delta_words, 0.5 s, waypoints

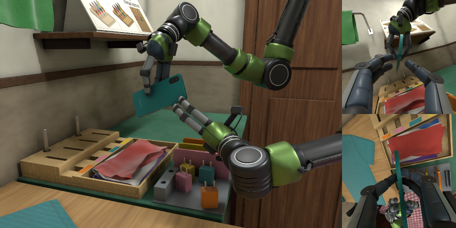R -54 114 695, -24 94 -23, 48 32 81, 2, tips 0 -10 145, 12 10 146, -12 10 147. L 32 142 634, -66 -48 58, 47 34 82, 25, tips 0 22 145, 12 -21 147, -12 -21 147. Base. Camera 350, 0 25 97, 100 1 0

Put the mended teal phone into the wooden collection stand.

R right 0 tipaway 0 close 2t500517492i500483492m500481490 L left 20 up 13 away 17 tipnear 1 tipleft 2 close 10t500497500i500504500m500504500 B500500500
